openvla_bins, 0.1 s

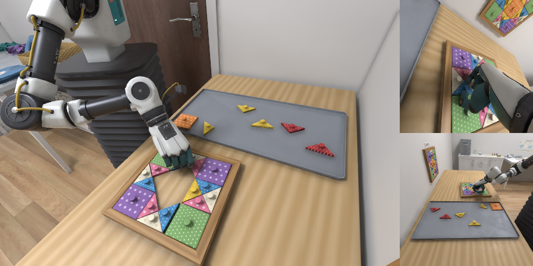R -50 85 554, 11 75 65, 60 47 -64, 11, tips 18 28 106, 17 65 108, 7 43 73, -10 41 64, -22 39 58. Base. Camera 440, -11 -75 -65

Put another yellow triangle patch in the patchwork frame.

128 125 125 128 128 128 29 128 128 128 128 128 128 128 128 128 128 128 129 128 128 128 128 128 128
